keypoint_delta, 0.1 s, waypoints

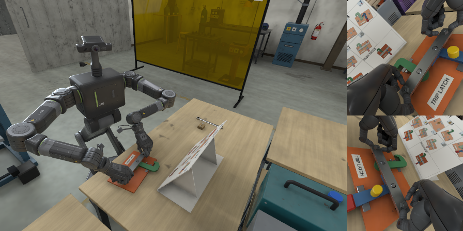R -209 787 569, 0 100 0, 98 0 21, 13, tips 17 27 106, 17 67 108, 6 43 74, -10 40 66, -21 39 59. L -133 787 755, -1 100 0, -67 0 74, 13, tips 18 -27 106, 18 -67 108, 7 -43 74, -10 -40 66, -21 -39 59. Base. Camera 818, 3 56 83, 100 -6 0

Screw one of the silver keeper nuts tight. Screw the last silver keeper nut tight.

R500501501508499491491499508t500500500i500500500r500500499l500500500 L501501498487499495509500510t500500500i499500500m500500500r500500500l500499499 B500500500
